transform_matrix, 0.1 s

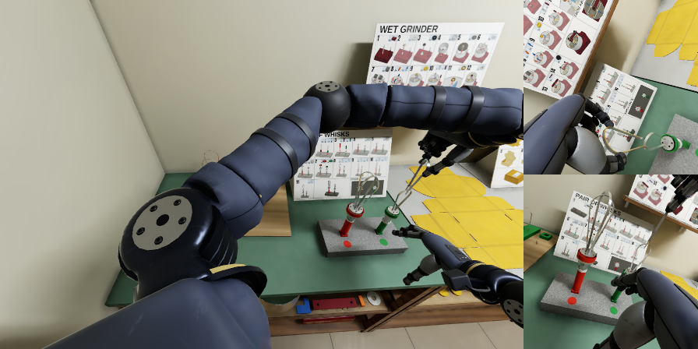R 523 109 189, -8 36 -93, 62 75 24, 96, tips 15 -12 123, 21 106 124, 4 106 125, -13 107 122, -28 104 102. L 656 216 354, -17 21 -96, -79 -62 0, 25, tips 15 -20 124, 15 -73 125, 6 -45 62, -10 -43 56, -22 -42 51. Base. Head 61 42. Camera 91 71 680, 36 65 -67, 88 -48 0
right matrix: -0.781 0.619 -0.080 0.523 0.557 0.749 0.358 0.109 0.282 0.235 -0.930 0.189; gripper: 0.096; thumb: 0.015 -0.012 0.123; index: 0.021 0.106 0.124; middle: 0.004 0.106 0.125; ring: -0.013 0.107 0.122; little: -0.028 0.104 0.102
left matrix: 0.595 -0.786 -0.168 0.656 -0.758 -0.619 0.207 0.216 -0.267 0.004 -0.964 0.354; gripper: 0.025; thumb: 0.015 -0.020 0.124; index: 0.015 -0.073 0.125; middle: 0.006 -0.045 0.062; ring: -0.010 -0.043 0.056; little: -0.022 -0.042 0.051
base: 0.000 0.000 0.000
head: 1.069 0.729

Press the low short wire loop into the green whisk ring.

right matrix: -0.781 0.619 -0.080 0.522 0.557 0.750 0.357 0.111 0.281 0.235 -0.931 0.189
left matrix: 0.594 -0.788 -0.164 0.656 -0.761 -0.616 0.206 0.218 -0.263 0.002 -0.965 0.305; gripper: 0.009; thumb: 0.017 -0.032 0.122; index: 0.016 -0.063 0.123; middle: 0.006 -0.044 0.063; ring: -0.011 -0.044 0.055; little: -0.021 -0.041 0.051
